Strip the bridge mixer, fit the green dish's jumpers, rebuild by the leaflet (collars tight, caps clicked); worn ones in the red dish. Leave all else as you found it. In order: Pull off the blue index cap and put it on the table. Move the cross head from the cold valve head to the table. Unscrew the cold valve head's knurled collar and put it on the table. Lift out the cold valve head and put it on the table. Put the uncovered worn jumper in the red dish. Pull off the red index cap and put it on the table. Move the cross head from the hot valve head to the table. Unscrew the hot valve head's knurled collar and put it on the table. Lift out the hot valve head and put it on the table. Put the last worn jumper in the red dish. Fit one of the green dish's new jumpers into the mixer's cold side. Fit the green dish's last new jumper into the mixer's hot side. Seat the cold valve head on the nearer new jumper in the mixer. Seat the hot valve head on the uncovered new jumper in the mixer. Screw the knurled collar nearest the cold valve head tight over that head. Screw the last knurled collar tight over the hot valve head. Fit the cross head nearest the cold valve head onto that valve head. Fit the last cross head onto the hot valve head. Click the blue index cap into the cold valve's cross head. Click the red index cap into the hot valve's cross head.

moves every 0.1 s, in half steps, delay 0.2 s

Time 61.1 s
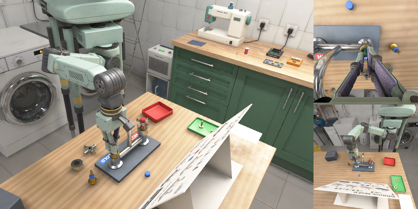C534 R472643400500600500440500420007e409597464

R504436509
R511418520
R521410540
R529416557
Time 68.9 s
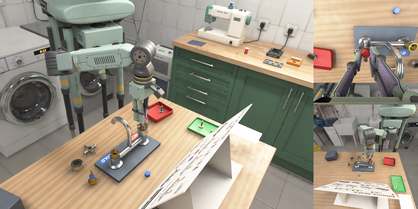C534 R494633430500600499441500419018e413599462

R500496500
R500490502
R500486502
R500484500
R500480500
R503474497
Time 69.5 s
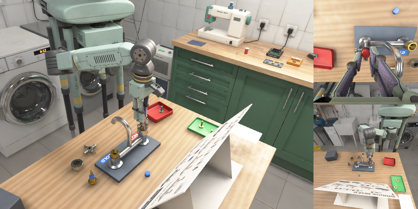C534 R494631430500600499441500419018e413598462

R514476490
R528486480
R549508467
R565532456500500500507
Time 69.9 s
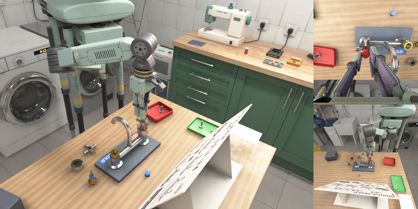C534 R495626429501600500441500419018e416596462

R561560457
R549580465
R538590472
R535596475
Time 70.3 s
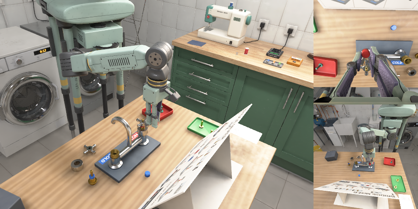C534 R507632422500600501441500419018e429598458

R530586480
R523568484
R514548490
R509530494
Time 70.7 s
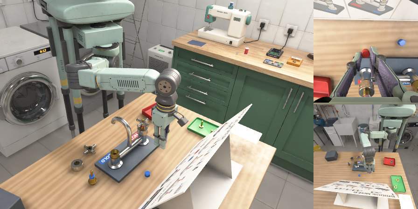C534 R514651416500600500441500419019e434607454

hold
R502502500
hold
hold
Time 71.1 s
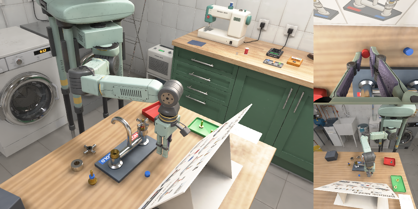C534 R517659415500600500441500419019e435611453

R500508498
R500516498500502500500
R500518500
R500514500
R498510500
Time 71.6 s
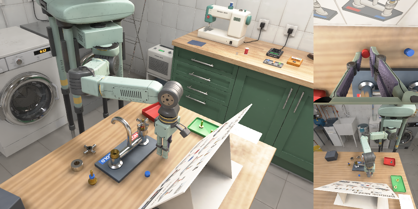C534 R517660414500600500440500420019e435612453

R498508500500500500511
hold
hold
hold
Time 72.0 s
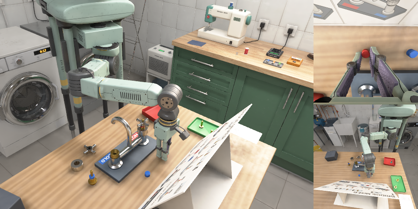C534 R516663414500600500440500420020e435613452

hold
hold
R500486500
R500470502500500500540
R493446506500502500500
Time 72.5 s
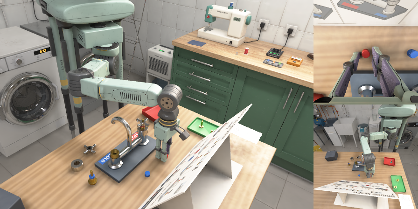C534 R517663415500600500440500420030e435613452

R485426512500504502500
R475414517500508500500
R471412522500510500500
R465414525500510500500
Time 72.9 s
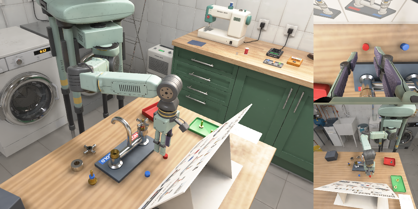C534 R515652416500600500439500421043e434607454

R463422526500508500500
R455440532500510502500
R446458539502510501500
R446478539502510500500
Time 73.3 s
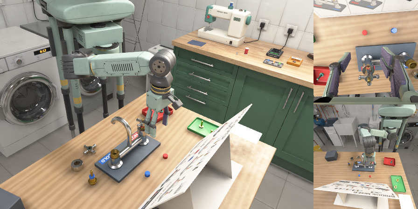C534 R508633421501600499433500425070e429598458

R453490533502508500500
R467498523502508501500
R481500515502506501500
R489500507500504502500
